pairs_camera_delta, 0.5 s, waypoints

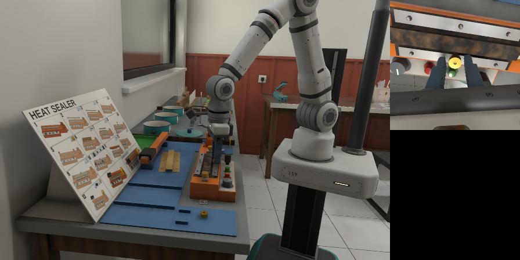R 68 89 888, -3 96 27, -12 -27 95, 28. Base. Camera 1201, 3 -96 -27

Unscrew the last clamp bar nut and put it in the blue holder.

position x=+1 y=+0 z=+0 rotation rx=-2.1 ry=+59.5 rz=+16.7 | base forward=+0 left=+0 turn_left=+0.0
